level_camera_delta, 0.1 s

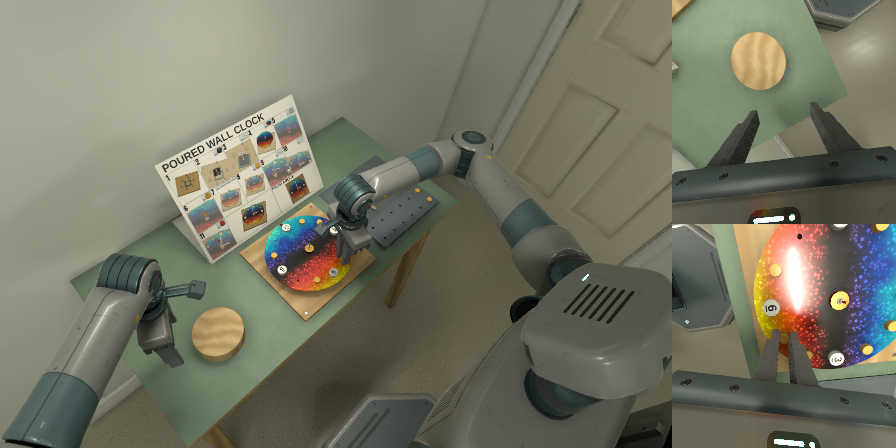R 96 936 566, 0 100 0, -49 0 87, 14. L -260 825 289, 0 100 0, 36 0 -93, 80. Base. Camera 980, 7 81 58, 100 -8 0

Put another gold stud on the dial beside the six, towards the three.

R500503500500500500492 L500500500 B500500500
